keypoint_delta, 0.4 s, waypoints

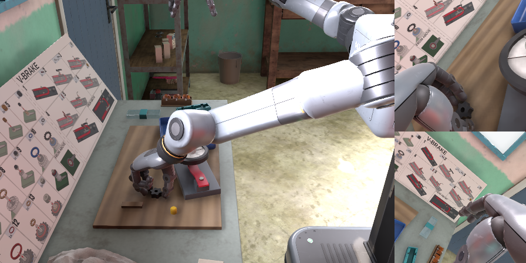R -15 249 1145, 0 100 0, -100 0 3, 96, tips 17 -13 122, 29 106 123, 6 107 125, -18 107 121. L -104 554 706, 1 100 -1, 90 -1 -44, 32, tips 17 -22 124, 26 -69 125, 6 -71 125, -13 -40 67. Camera 581, -1 49 87, 100 1 0

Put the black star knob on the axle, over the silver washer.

R500500500 L500502500486500507512500494t500494500i499508500m500508500r500500501
